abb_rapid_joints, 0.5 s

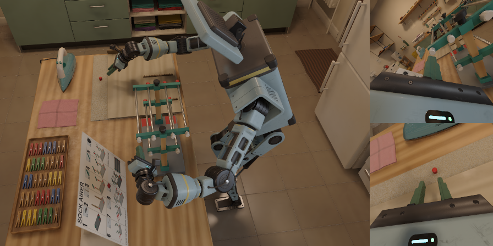R joints 71 35 -34 80 -149 65 32, 712 -354 76, 69 -5 -72, -13 -99 -6, 32. L joints 68 48 -9 67 -49 96 -120, 547 368 269, 11 -99 -7, -65 -2 -76, 0. Torso joints 418. Base. Camera 478 1202 1384, -9 -65 -76, -99 11 2
T_ROB_R: MoveAbsJ [70.8,35.4,-33.8,80.1,-149.4,64.9,31.6], vmax, fine, tool0;
T_ROB_R: g_MoveTo 32.1;
T_ROB_L: MoveAbsJ [68.5,47.6,-9.2,67.0,-48.9,96.1,-119.8], vmax, fine, tool0;
T_ROB_L: g_MoveTo 0.0;
Set_torso [417.5];
Set_base [0.0,0.0,0.0];

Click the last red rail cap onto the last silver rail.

T_ROB_R: MoveAbsJ [74.4,33.2,-35.9,74.0,-152.1,66.4,31.0], vmax, fine, tool0;
Set_base [-0.1,0.2,0.0];
